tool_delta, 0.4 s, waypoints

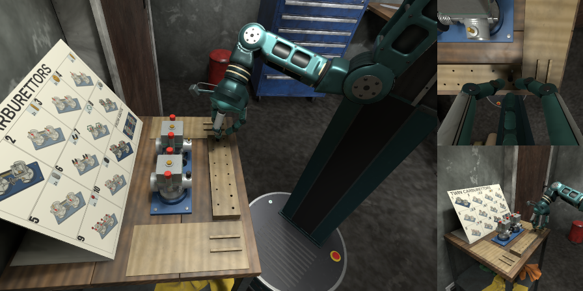R 44 452 501, -10 99 -1, 42 5 90, 22, tips 0 -20 153, 17 10 152, -17 10 153. Base. Camera 520, 5 72 69, 100 -8 0

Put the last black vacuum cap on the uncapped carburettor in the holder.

R497502526500500500499t500500500i500500500m500500500 B500500500
